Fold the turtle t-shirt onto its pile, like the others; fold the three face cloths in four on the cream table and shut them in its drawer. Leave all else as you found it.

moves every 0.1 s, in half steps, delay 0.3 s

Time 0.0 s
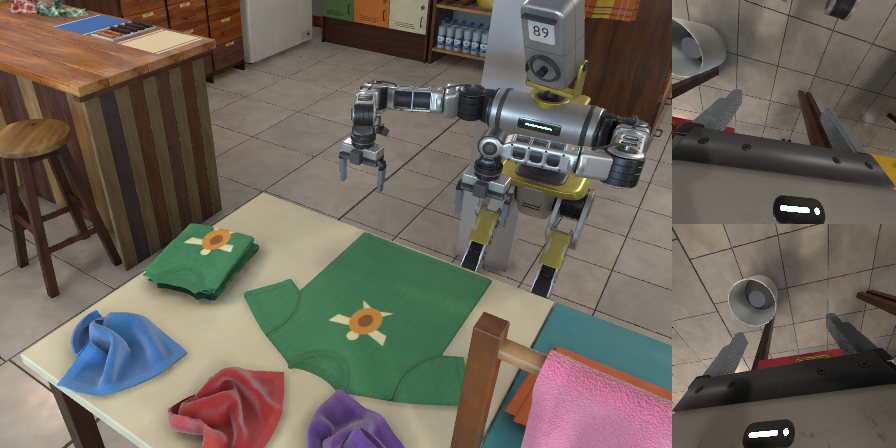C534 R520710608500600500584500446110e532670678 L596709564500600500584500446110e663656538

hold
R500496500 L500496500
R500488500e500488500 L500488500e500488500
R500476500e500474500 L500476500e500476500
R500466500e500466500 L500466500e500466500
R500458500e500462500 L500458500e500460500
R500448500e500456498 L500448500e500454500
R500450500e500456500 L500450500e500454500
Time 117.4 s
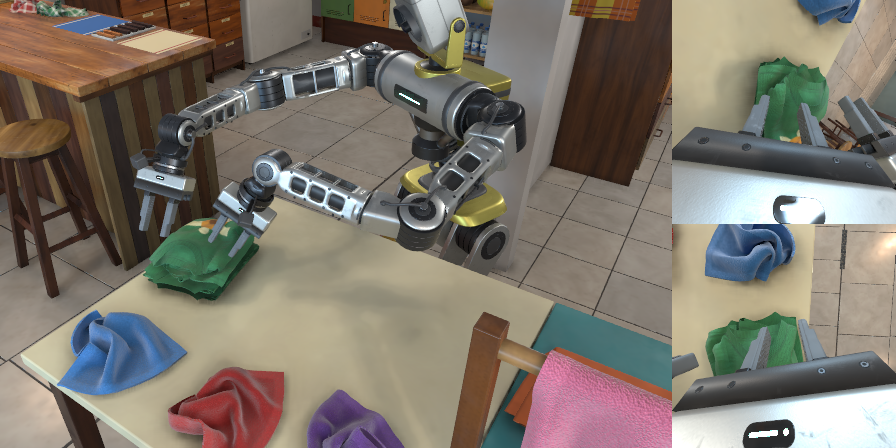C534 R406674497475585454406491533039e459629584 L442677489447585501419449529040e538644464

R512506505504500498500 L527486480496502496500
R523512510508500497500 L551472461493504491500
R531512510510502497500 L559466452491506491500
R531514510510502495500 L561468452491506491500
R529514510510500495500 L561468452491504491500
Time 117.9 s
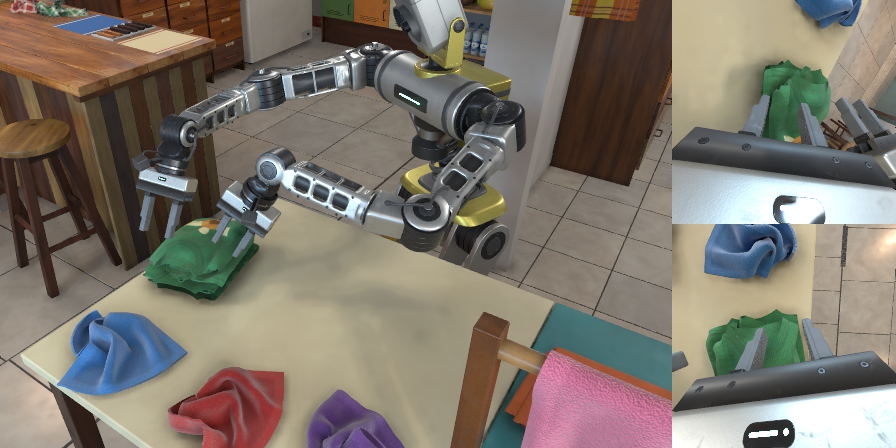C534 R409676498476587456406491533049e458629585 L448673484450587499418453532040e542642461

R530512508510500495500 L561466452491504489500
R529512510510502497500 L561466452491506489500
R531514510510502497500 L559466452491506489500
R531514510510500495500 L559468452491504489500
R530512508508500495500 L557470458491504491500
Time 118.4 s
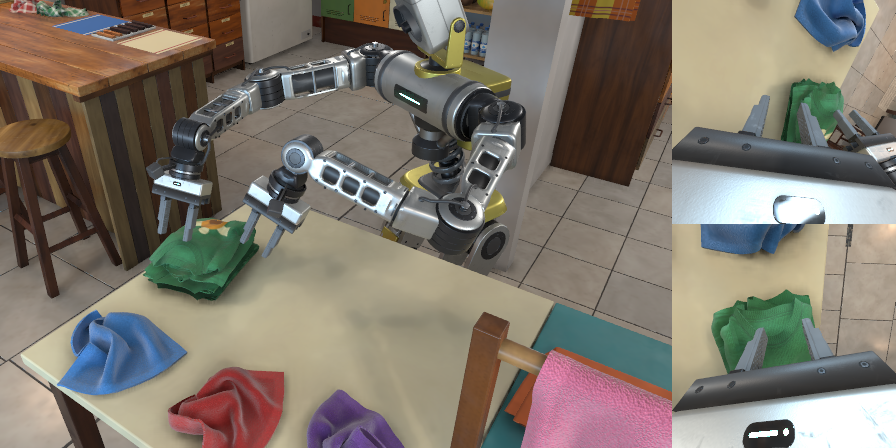C534 R417679501479591465406491534049e458629586 L465664471457590493416463540040e554636452

R518508505 L536482474494502494500
R506504502502500500500 L511494491
hold
hold
R500498500
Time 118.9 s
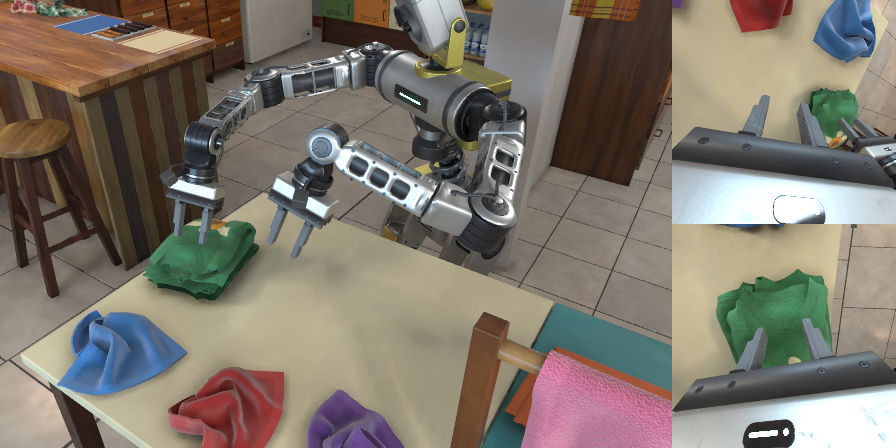C534 R423682503481594471406492534049e458630587 L477658462463592489415471544040e561632448

hold
R498502500
R500506500
R502510500
R500512500
R500512500
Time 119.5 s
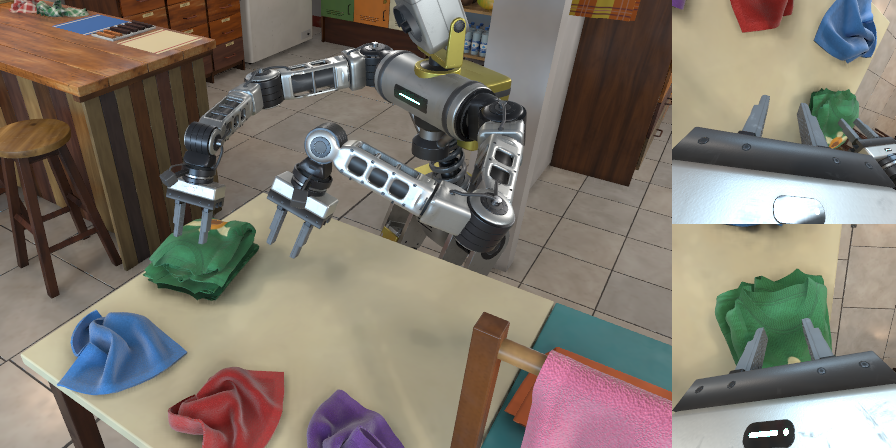C534 R423682503481594471406492534049e458630587 L476658462463592489415471544040e561632448

R500510500
R500510500
R500510500
R500512500
R500512500
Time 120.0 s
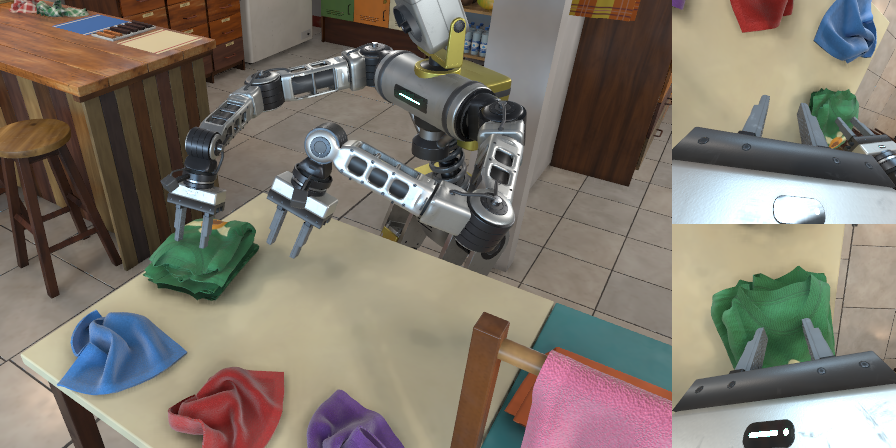C534 R423685503481594471406492534049e458631587 L476658462463592489415471544040e561632448

R500510500
R500510500
R500512500
R500512500
R500512500
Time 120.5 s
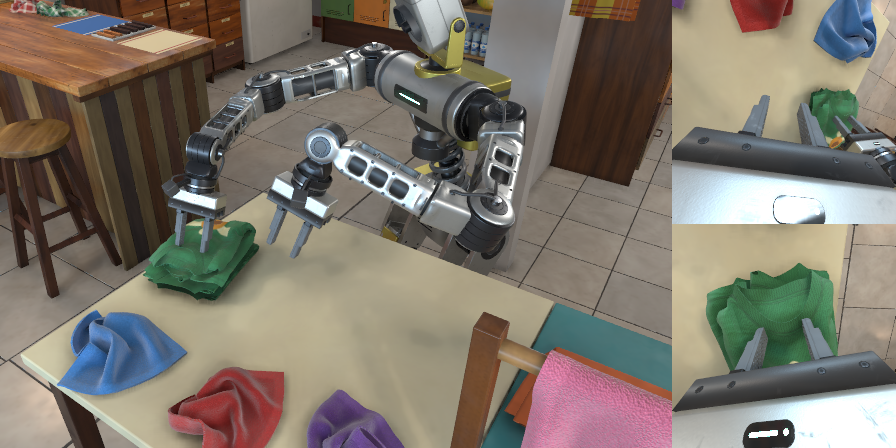C534 R423688503481594471406492534049e458633587 L476658462463592489415471544040e561632448

R500512500
R500512500
R500514500502500498500
R500516500
R500520500
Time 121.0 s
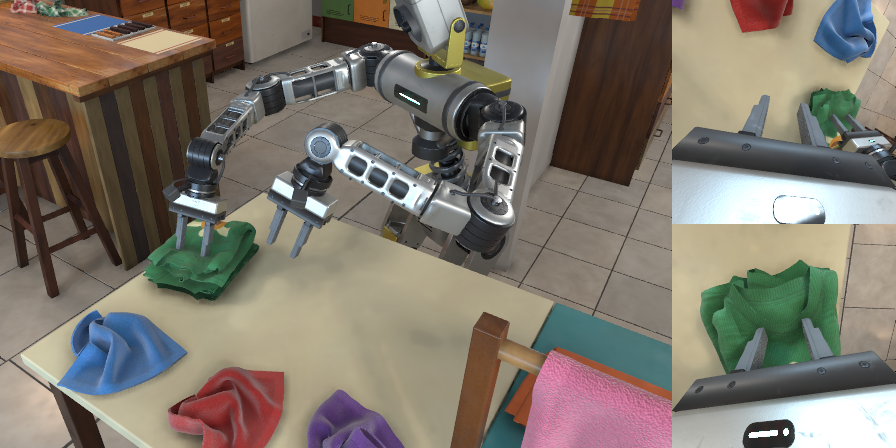C534 R423691503481594471406492534049e458634586 L476658462463592489415471544040e561632448

R500520500
R498502500500500500500
R500502500
hold
hold
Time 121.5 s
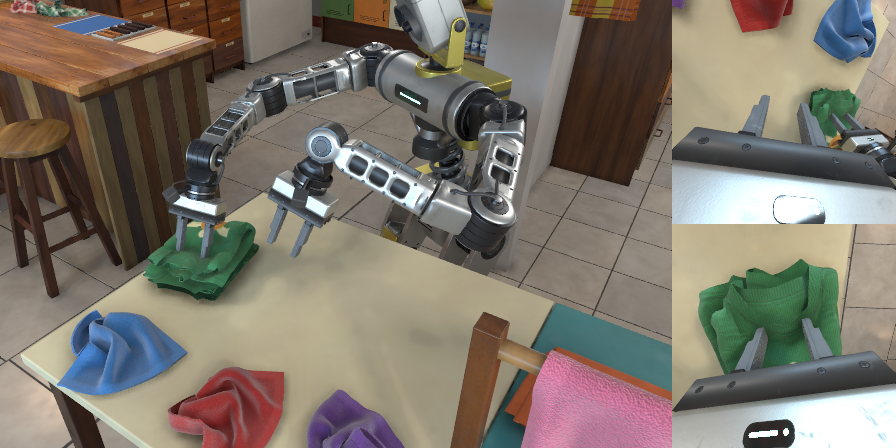C534 R423691503482594471406492533049e459634586 L477658463463592489415471544040e561632448

hold
hold
R502480502
R502456504502502498500
R500442504
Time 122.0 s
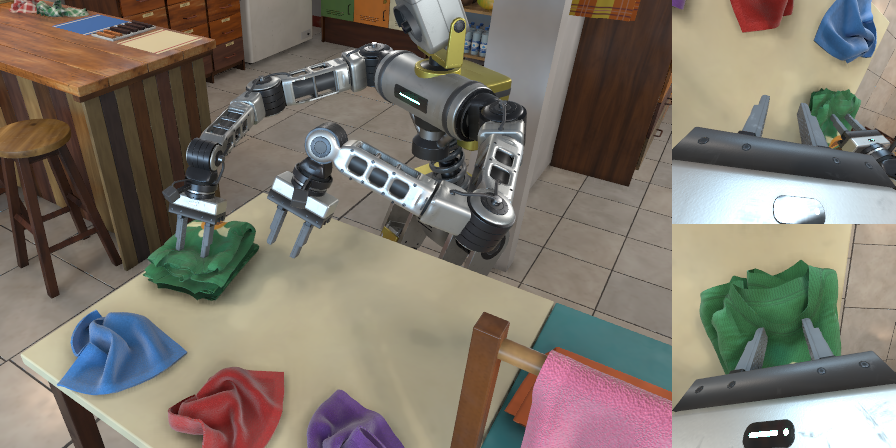C534 R423691503482594471406492533049e459634586 L477658462463592489415471544040e561632448

R504440504
R509438511498500502500
R517434517496500504500
R521432519494500506500
R521432519494500506500
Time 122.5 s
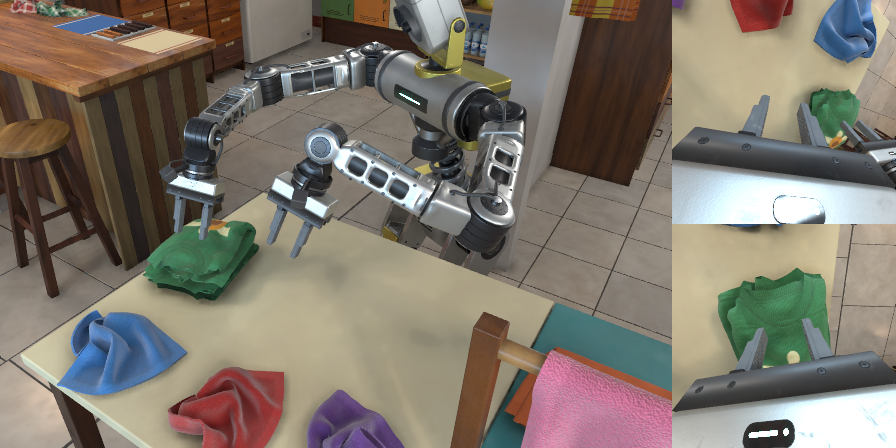C534 R424676504481594471406492534049e457627589 L476658462463592489415471544040e561632448

R521434519494498504500
R519438519494498502500
R511462513
R504490504500500500500
hold
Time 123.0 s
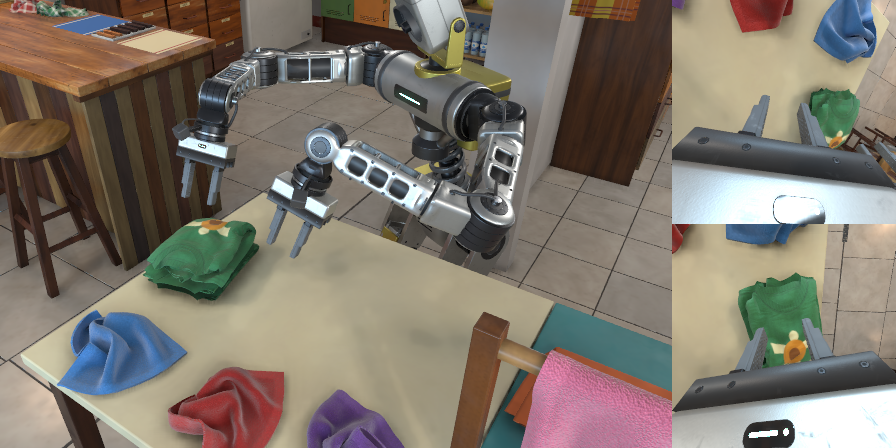C534 R430657510477591465406490534049e454619599 L476658462463592489415471544040e561632448

R500500498
R504500500500500500486 L500504496500502500496
R524500508500494498500 L498522470496508496500
R543500515502488494500 L494540441491512491500
R553500518502484494500 L493548429489516489500
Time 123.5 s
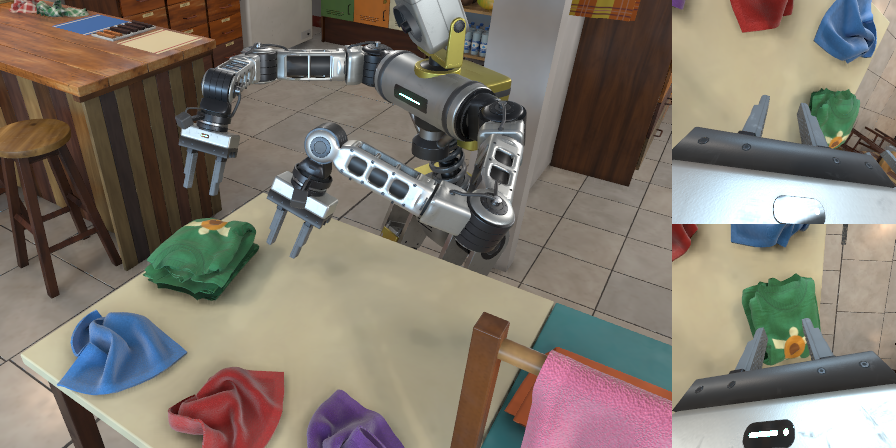C534 R431656510477591465406490534036e454619600 L476658462463592489415471545036e561633448

R553500518502484494500 L493550427489516489500
R553498518502484494500 L495550429489516489500
R553498518504484494500 L495550429489516489500
R555500518505486492500 L493548427489516489500
R555500518503486492500 L493548427489516489500
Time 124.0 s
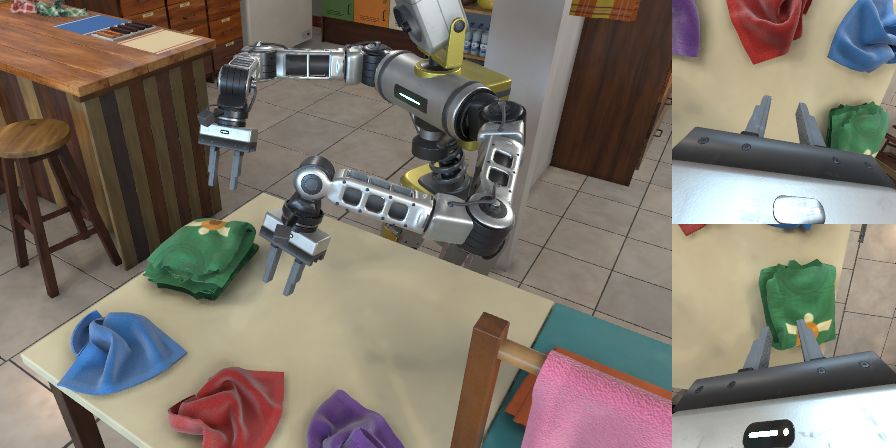C534 R444656515487592464402494520035e453619605 L475671444470594485421484559036e561635448

R553500518502484494500 L493548429489516489500
R549500515502486494500 L494544435489516491500
R529500510502492496500 L497526460492510495500
R510500505
L500500500
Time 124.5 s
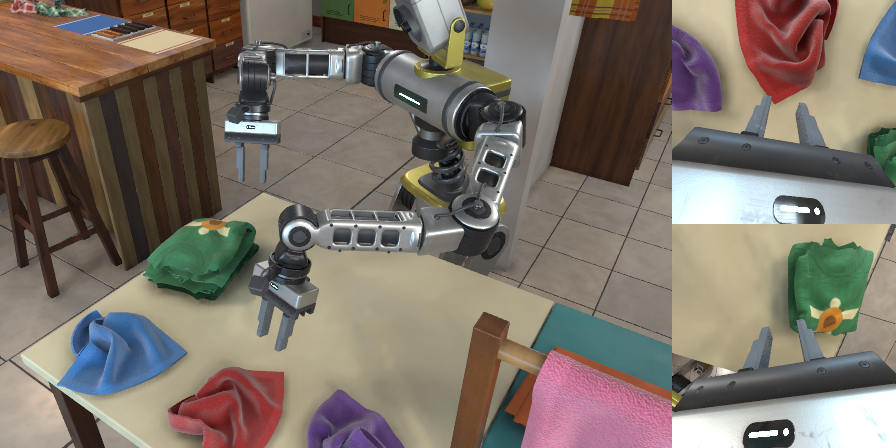C534 R459655519497594465400499507035e453620608 L473684424477595480430499571036e556637451

hold
R500500498
hold
R500500500 L498512502
L494534504
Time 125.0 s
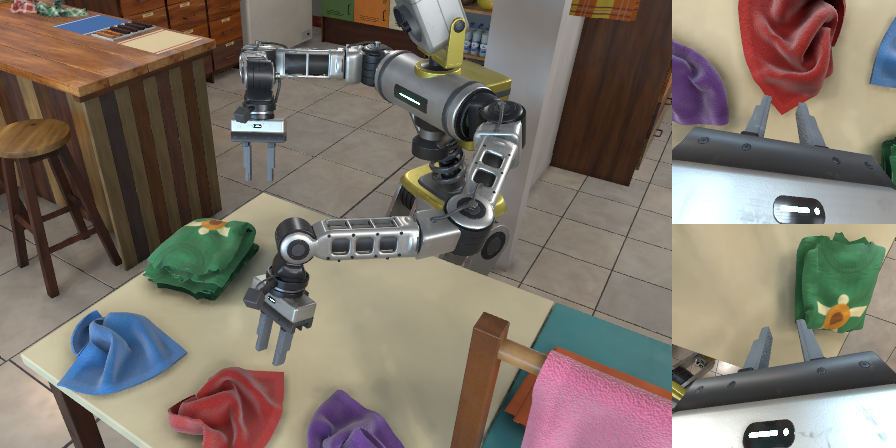C534 R460655520498594466400500505035e453620608 L473685422478595478431500572036e555637451

L490550503
L490554503
L492548503
L496534500
L500526500
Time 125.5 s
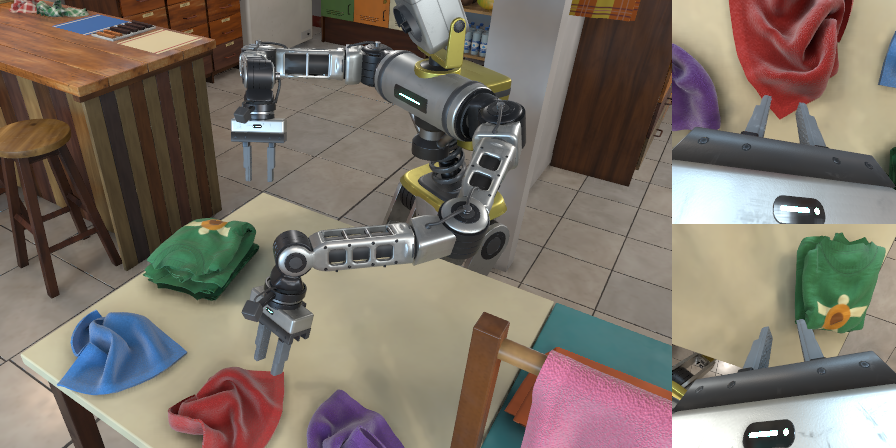C534 R460655520498594466400500505035e453620608 L471695423478595479431500572036e553641453

L500524500
L500520500
hold
hold
hold
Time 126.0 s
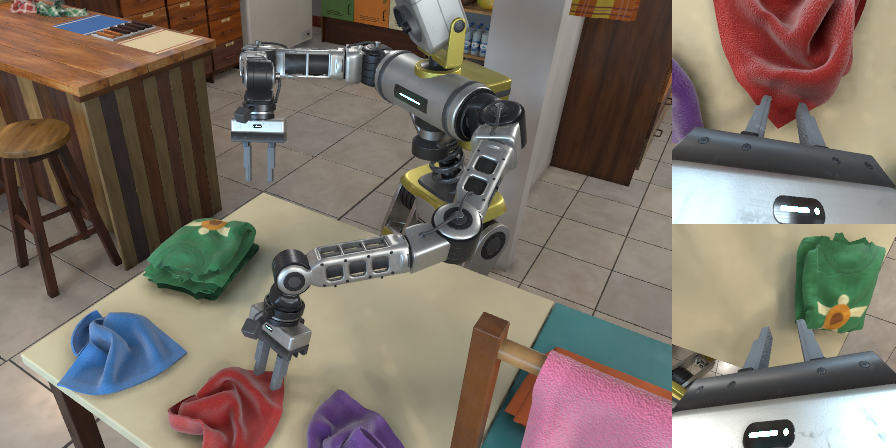C534 R460655520498594466400500505035e453620608 L470703423478595479431500572036e552644454

hold
hold
hold
L500500498
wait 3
L500502500
L500504500
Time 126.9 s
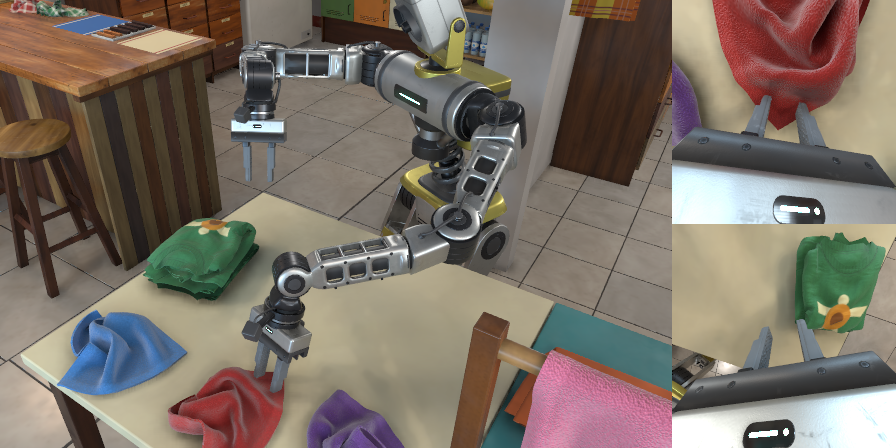C534 R460655520498594466400500505035e453620608 L470703423478595478431500572036e552644454

hold
L500504500
hold
L500504500
L500504500500500500495
hold
L500506498
hold
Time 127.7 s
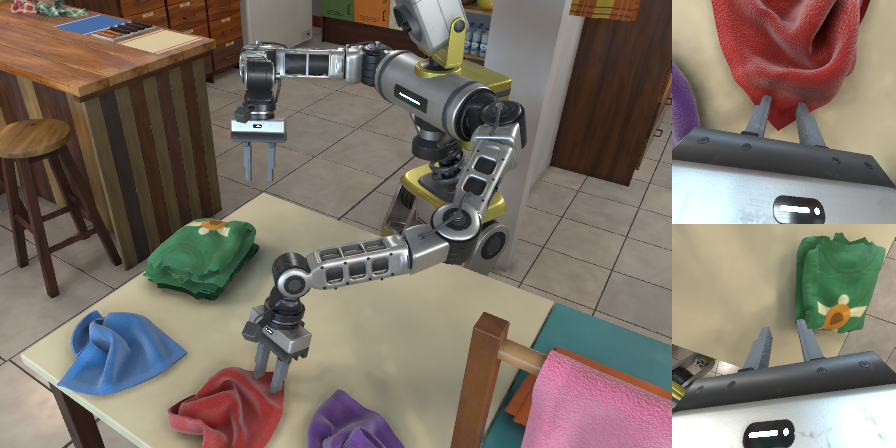C534 R460655520498594466400500505035e453620608 L470703423477595478431500572031e552644455

L500506500502500498496
hold
L500506500500500500500
hold
L500506500500500500496
hold
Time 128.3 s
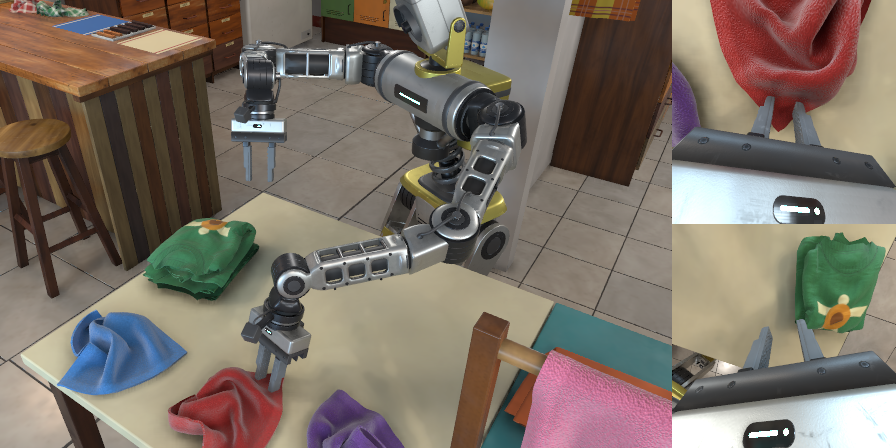C534 R460655520498594466400500505035e453620608 L470703423478595479431500572027e551644455

hold
hold
L500506500500500500496
L500504500
hold
L500506500
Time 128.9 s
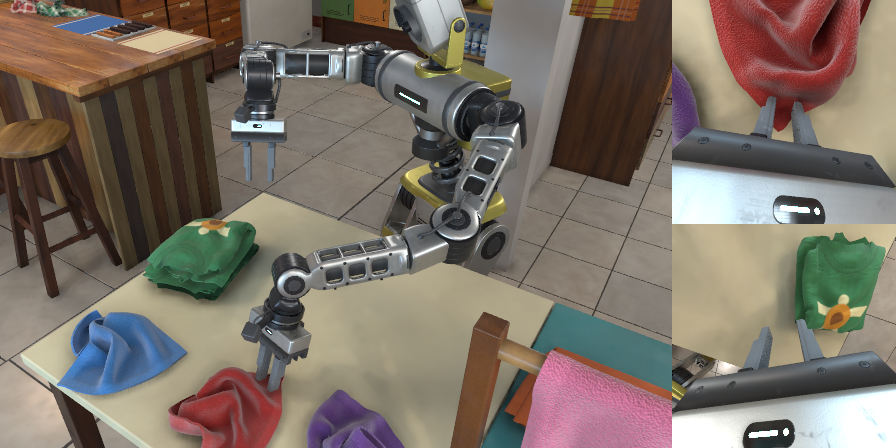C534 R460655520498594466400500505035e453620608 L470703423478595478431500572019e552644455

L500506500500500500495
hold
hold
hold
L500506500502500498496
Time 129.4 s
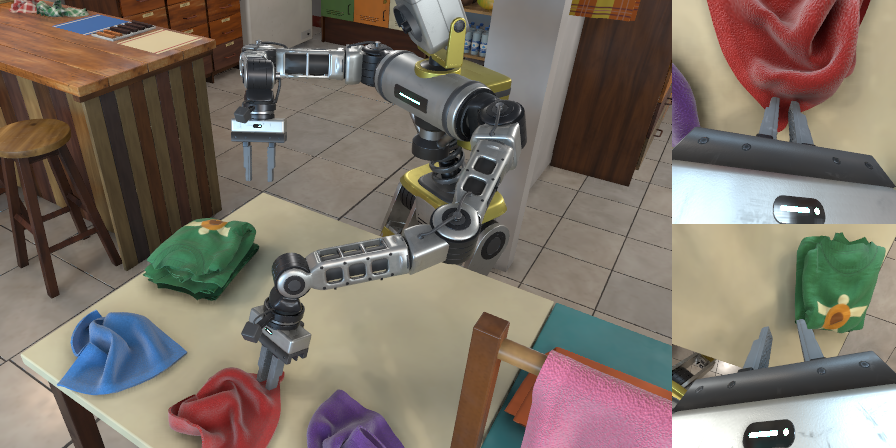C534 R460655520498594466400500505035e453620608 L470703423477595478431500572015e552644455

hold
L500506500500500500500
hold
L500508500500500500494
L500508500500500500494
hold
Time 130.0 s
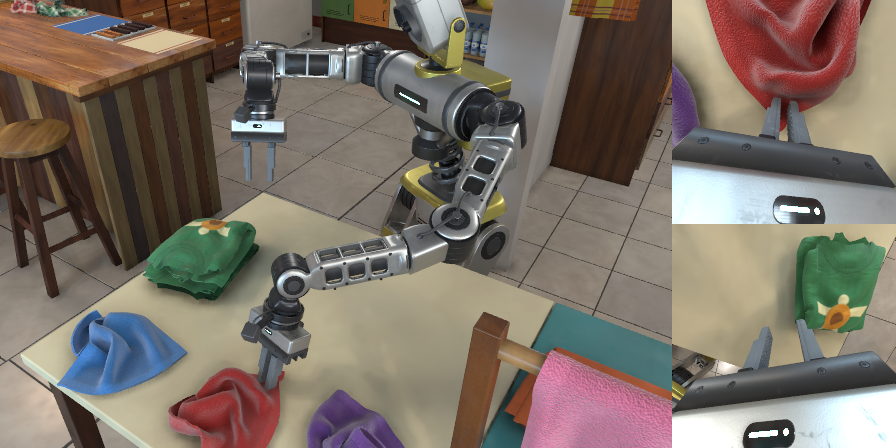C534 R460655520498594466400500505035e453620608 L470703423477595478431500572011e551644455

hold
hold
L500510500
hold
hold
hold
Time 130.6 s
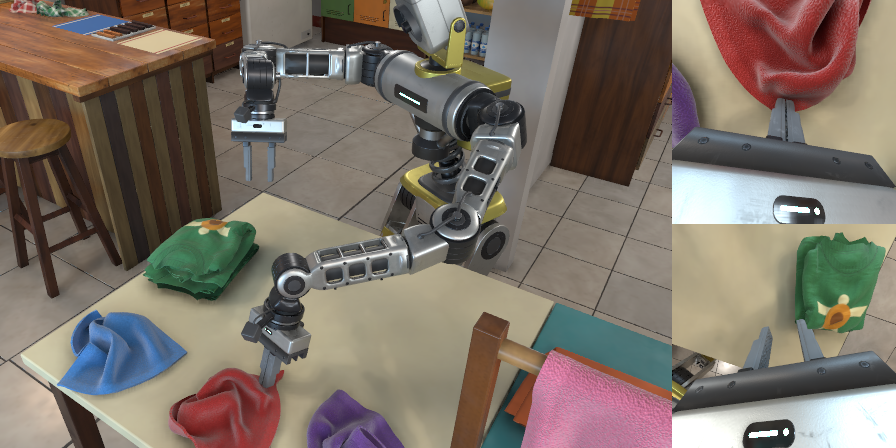C534 R460655520498594466400500505035e453620608 L470703423477595478431500572001e551644455

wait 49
L502486500502500498540
L504474502502502496540
L504478502500516496537
L504488502500530496500
L502492500500534494500
L502494500498534494500
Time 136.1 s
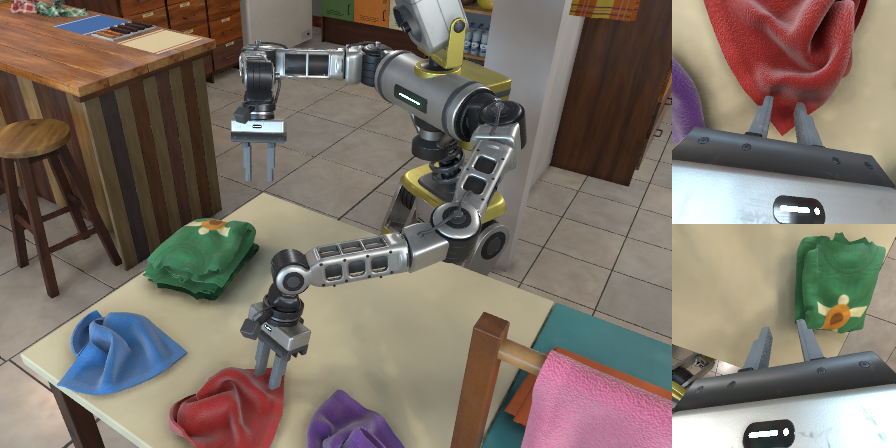C534 R460655520498594466400500505035e453620608 L471700423479596480432501574052e552642454

L502494502498534494500
L504494502501534492500
L504494502501534492500
L504494502498534494500
L504494502498534494500
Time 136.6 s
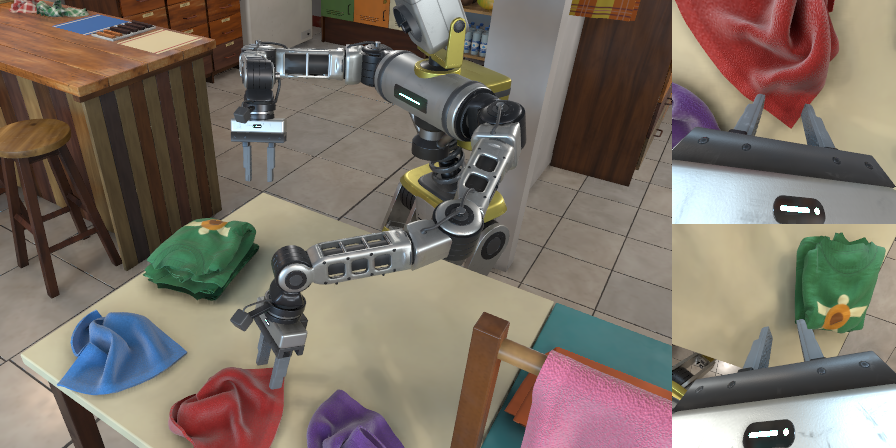C534 R460655520498594466400500505035e453620608 L472698423479597486460504591052e551641454

L504494500500534494500
L504494502500536494500
L504494502498532494500
L502496502500520496500
L500498500500506498500
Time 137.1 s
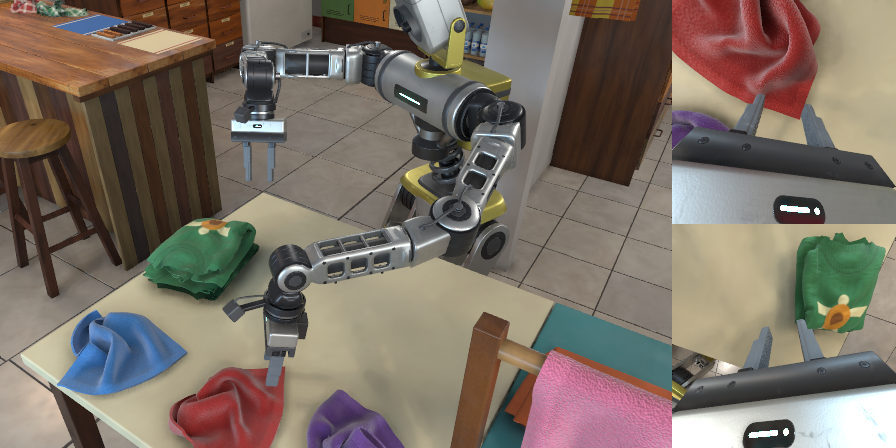C534 R460655520498594466400500505035e453620608 L473696424481598493492506600052e550639454

hold
hold
L505514512500490498500
L508528523498482494500
L507530517498486496500
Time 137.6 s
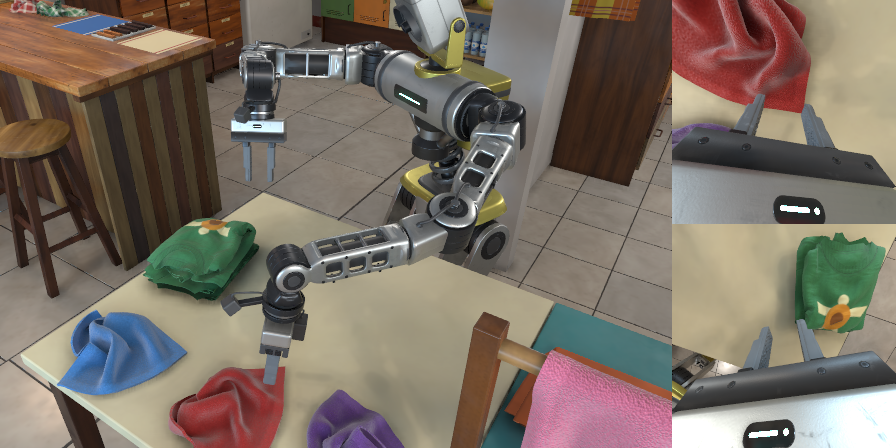C534 R460655520498594466400500505035e453620608 L473695424483598494505507600052e549638454

L502524506500494498500
L500520500
L500518500
L502512500
hold
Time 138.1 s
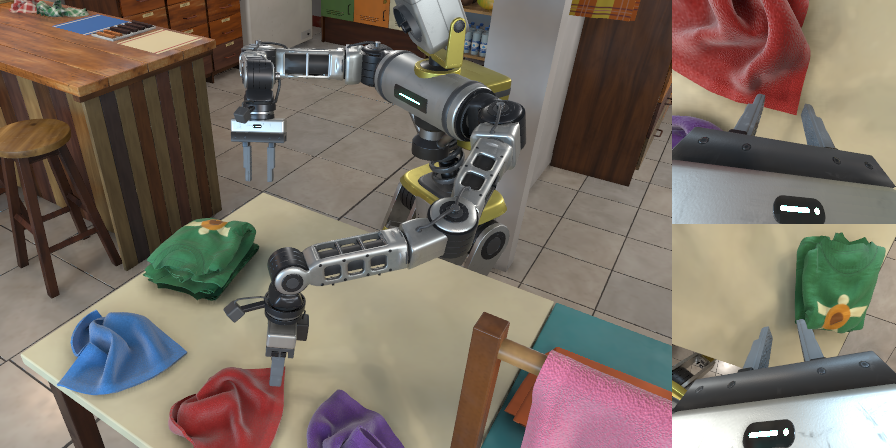C534 R460655520498594466400500505035e453620608 L474702427487599492496507600052e549641455

hold
hold
L500502500
L498504500
L498504500
L500504500
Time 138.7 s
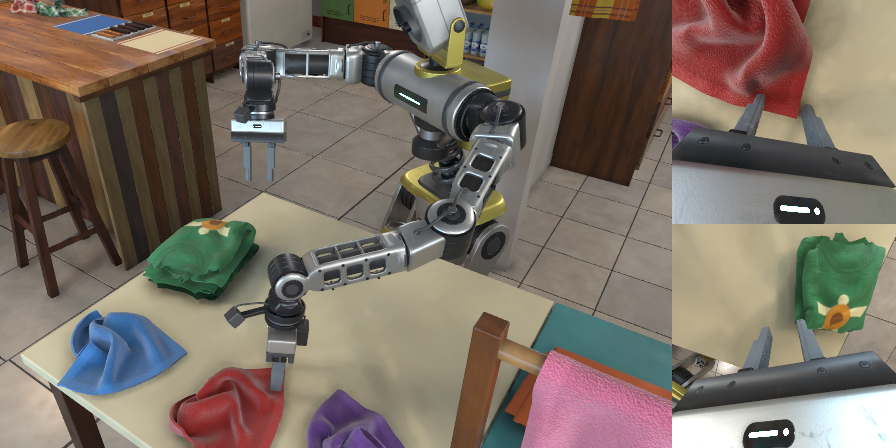C534 R460655520498594466400500505035e453620608 L474704427487599492496507600052e549642455

hold
L500506500500500500496
L498506498
L500506494500500500495
hold
L501506492500500500496
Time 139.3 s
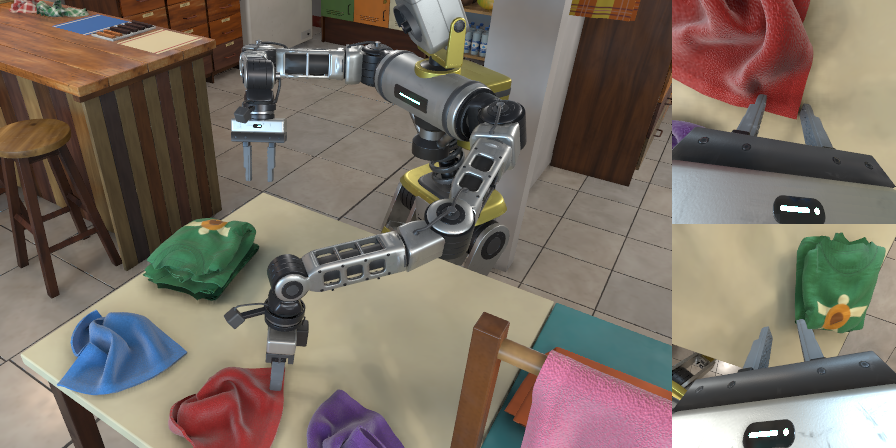C534 R460655520498594466400500505035e453620608 L474704427487599493496507600048e549642456

L501508490
L501508492498500500495
L501506490
L501506492498500500497
L501508492
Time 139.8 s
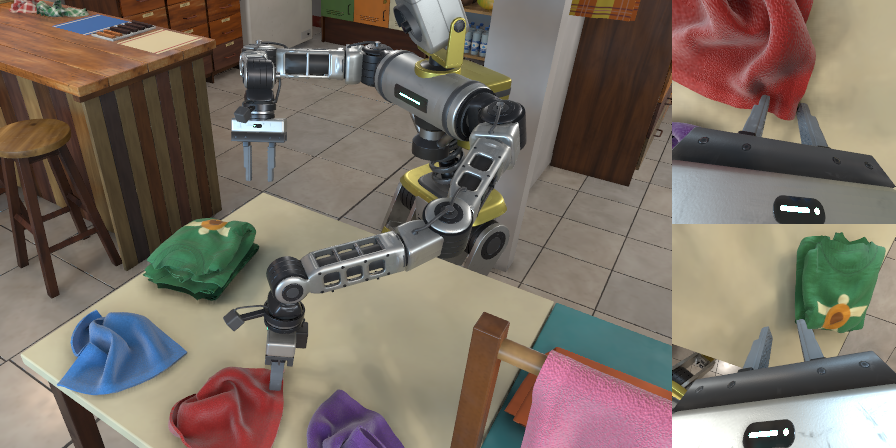C534 R460655520498594466400500505035e453620608 L474704426486599493496506600035e548642456

L501508492500500500495
L501508490
L503508492500500500497
L502508494
L502508494500500498496
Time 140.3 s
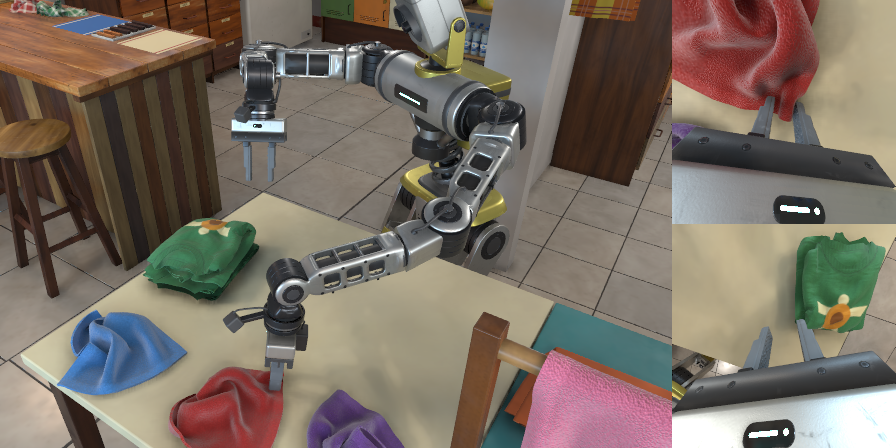C534 R460655520498594466400500505035e453620608 L474704425486599493496507600027e548642456

L503508492
L502510494500500500496
L502508494
L502508494500500498496
L503508492
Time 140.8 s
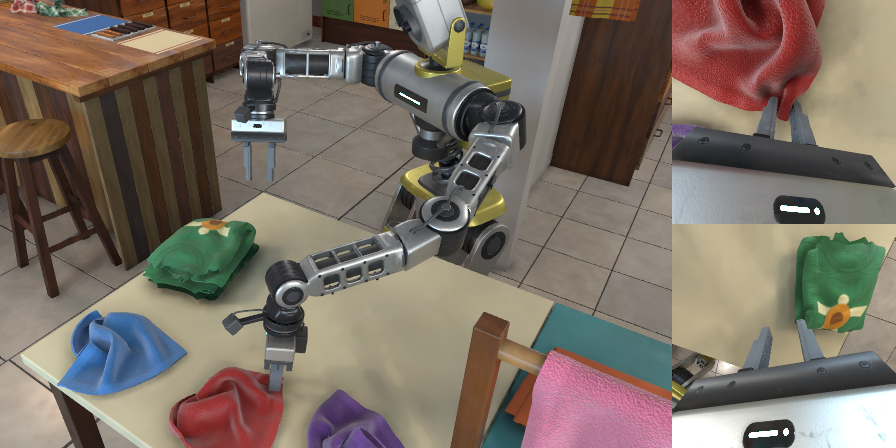C534 R460655520498594466400500505035e453620608 L474704424486599492496507600015e547642457

L502510494500498500494
L503508492500498500494
L503508492500500500495
L502508494500500498495
hold
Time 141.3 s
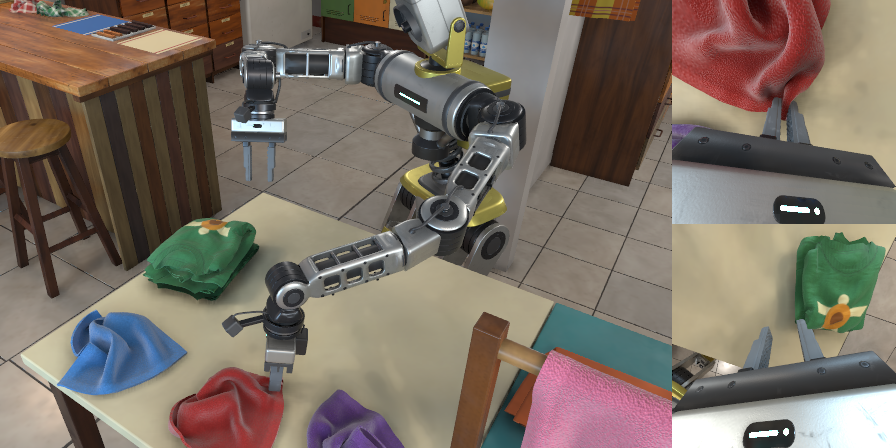C534 R460655520498594466400500505035e453620608 L474704422486599492496507600009e546641457

hold
hold
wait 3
L507490509506500500500
L513470519510502501500
L513458521510502501500
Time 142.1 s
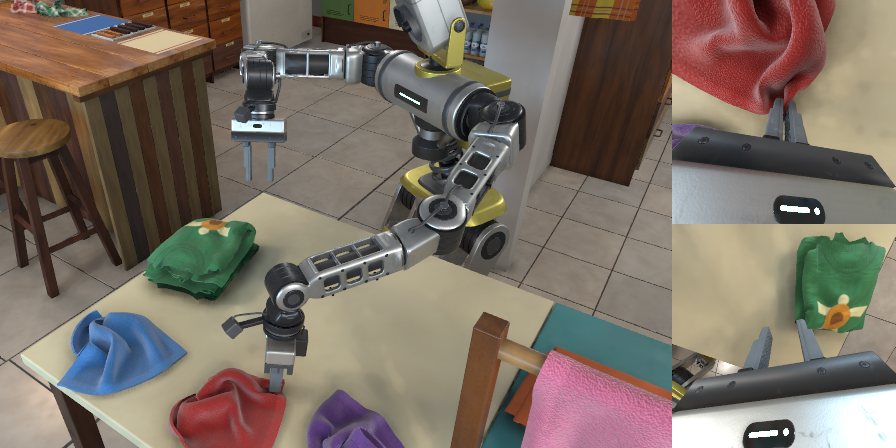C534 R460655520498594466400500505035e453620608 L474704422487599492496507600005e546641457

R500500500500498500500 L514454523510500501500
R502502496500496500500 L526466536
R505504492500492500500 L539476547502500498500
R507504492500490500500 L545480551502500496500
R505506492500490500500 L545480551502500496500
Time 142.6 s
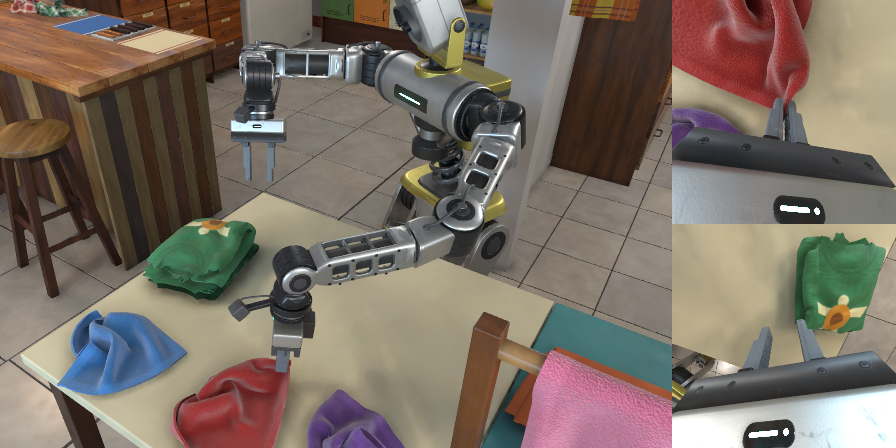C534 R460656520499594466400500504035e453620608 L479694428486599499496500600005e555639452

R505506490500490500500 L544480553500500496500
R507504490500492500500 L544480553502500496500
R507504492500492500500 L545480551502500496500
R505506492500490500500 L545480551
R505506492500490498500 L544480553500500496500
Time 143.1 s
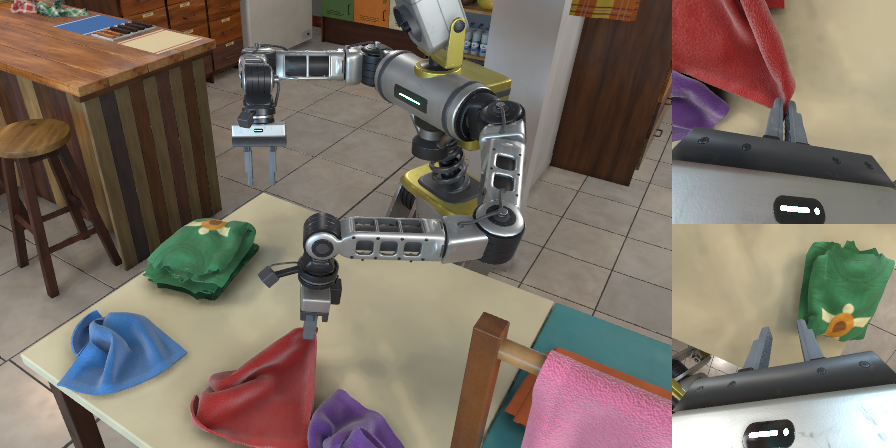C534 R462657517502594466400500495035e453621606 L491689443488599500496500600005e569638447

R507504490500490498516 L545484551
R510508477498488500500 L551496550502502494500
R513512463496484500500 L557510548502504494500
R515514459496482500500 L561516546502506494500
R517514459494482500500 L561516546500506494500
